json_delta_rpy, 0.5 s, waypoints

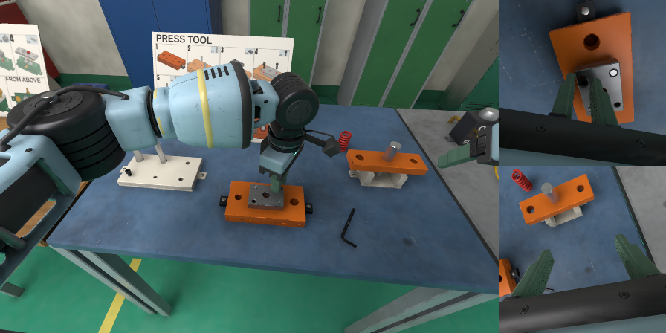R 489 -326 201, 54 -7 -84, -13 -99 0, 80. L 529 -18 67, 0 0 -100, -91 42 0, 20. Base. Head 7 46. Camera 196 9 457, 69 8 -72, 12 -99 0

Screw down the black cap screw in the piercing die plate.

{"right": {"position": {"x": 0.0, "y": 0.3, "z": 0.5}}, "left": {"position": {"x": -0.4, "y": 0.1, "z": 0.0}, "rotation": {"roll": -0.3, "pitch": -0.1, "yaw": 21.0}, "grip": 0.00}, "base": {"forward": -0.2, "left": 0.1, "turn_left": 0.0}, "head": {"pan": -0.1, "tilt": 0.0}}
